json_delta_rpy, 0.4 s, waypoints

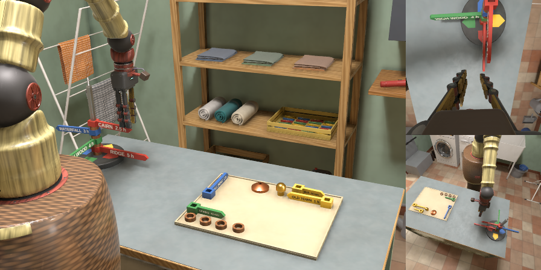R 699 -7 1025, 0 1 -100, 97 -24 0, 35. Base. Camera -784 -541 1619, 90 17 -39, 17 -99 -4

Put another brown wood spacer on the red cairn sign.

{"arm": {"position": {"x": -75.4, "y": -93.0, "z": -2.2}, "rotation": {"roll": -0.5, "pitch": 0.5, "yaw": 0.5}, "grip": 0.27}, "base": {"forward": -0.1, "left": 0.0, "turn_left": 0.0}}
